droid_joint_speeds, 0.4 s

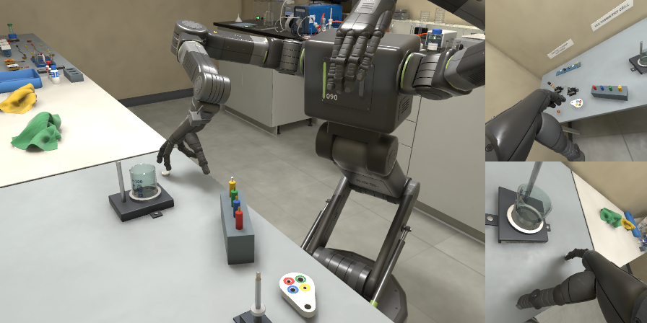R joints 112 36 -112 99 -97 98 -59, 492 -229 44, -22 9 -97, 42 -89 -18, 96, tips 71 -12 110, 29 109 120, 4 144 111, -11 44 112, -27 47 99. L joints 127 44 -79 102 87 -98 57, 478 178 327, 0 0 -100, -100 0 0, 96, tips 15 12 123, 21 -106 124, 4 -106 125, -13 -107 122, -28 -104 102. Torso joints 226. Base. Camera 1171 484 504, -71 -57 -42, -62 78 -1

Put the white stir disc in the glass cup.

[-0.06, -0.01, -0.03, 0.00, -0.05, -0.05, 0.03, 0.00, -0.027, -0.003, 0.010, 0.000, 0.000, 0.000, 0.000, 0.000, 0.000, 0.001, -0.014, -0.010, -0.003, 0.001, -0.002, 0.00, 0.00, 0.00, 0.00, 0.00, 0.00, 0.00, 0.00, 0.000, 0.000, 0.000, 0.000, 0.000, 0.000, 0.000, 0.000, 0.000, 0.000, 0.000, 0.000, 0.000, 0.000, 0.000, 0.000, 0.000, 0.000, 0.000]
